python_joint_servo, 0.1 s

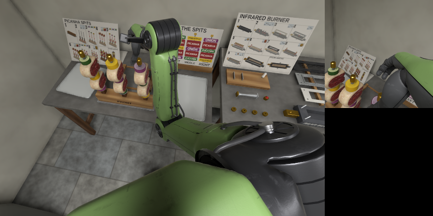R joints 33 -7 130 -108 23, 551 -97 491, 32 34 -88, 93 -27 23, 69, tips 15 5 125, 24 89 125, 7 89 126, -10 40 66. Torso joints 816. Base. Camera 111 -26 834, 46 -20 -87, -40 -92 0
arm.servo_j([0.571, -0.117, 2.273, -1.881, 0.397])
arm.gripper.move(0.069)
arm.move_thumb(0.015, 0.005, 0.125)
arm.move_index(0.024, 0.089, 0.125)
arm.move_middle(0.007, 0.089, 0.126)
arm.move_ring(-0.010, 0.040, 0.066)
torso.move(0.816)
base.move(0.000, 0.000, 0.000)

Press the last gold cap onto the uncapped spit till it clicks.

arm.servo_j([0.555, -0.177, 2.395, -1.912, 0.334])
arm.move_ring(-0.010, 0.040, 0.065)
